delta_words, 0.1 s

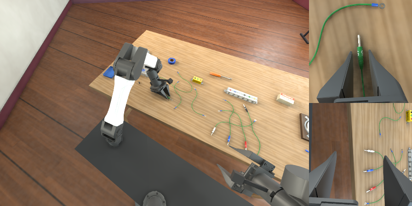R 248 479 78, -18 72 67, 53 -50 69, 75. L 85 676 475, 42 84 -34, -63 0 -78, 26. Camera 692, 0 85 53, 100 0 0

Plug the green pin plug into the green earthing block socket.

R right 0 L down 3 tipaway 0
